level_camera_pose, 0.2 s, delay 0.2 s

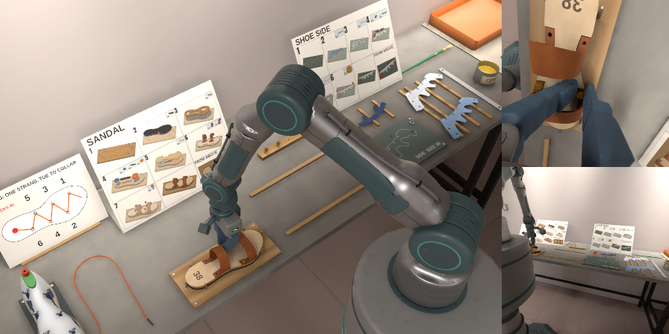R -74 1310 889, -1 100 0, -54 -1 84, 14. Base. Camera 1354, 0 75 66, 100 0 0
R482828472499600500446499584014 B500500500

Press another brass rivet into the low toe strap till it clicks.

R483824470498600505446495584014
